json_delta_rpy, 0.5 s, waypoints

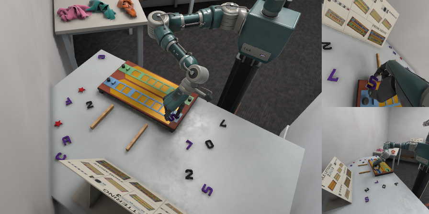R 556 -166 61, 0 0 -100, 89 -45 0, 23, tips 15 21 124, 15 73 125, 6 45 63, -10 43 56, -22 42 51. Base. Camera 1106 47 886, -54 -27 -79, -52 85 6

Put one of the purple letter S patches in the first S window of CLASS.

{"arm": {"position": {"x": -42.6, "y": -157.5, "z": -2.9}, "rotation": {"roll": 0.1, "pitch": 0.1, "yaw": 23.2}, "grip": 0.08, "thumb": {"thumb_x": 1.2, "thumb_y": 11.1, "thumb_z": -2.0}, "index": {"index_x": 0.5, "index_y": -10.9, "index_z": -2.0}, "middle": {"middle_x": 0.0, "middle_y": 0.0, "middle_z": -0.1}, "ring": {"ring_x": -0.1, "ring_y": 0.2, "ring_z": -0.1}, "little": {"little_x": 0.7, "little_y": -0.9, "little_z": 0.7}}, "base": {"forward": -0.2, "left": -0.1, "turn_left": 0.0}}
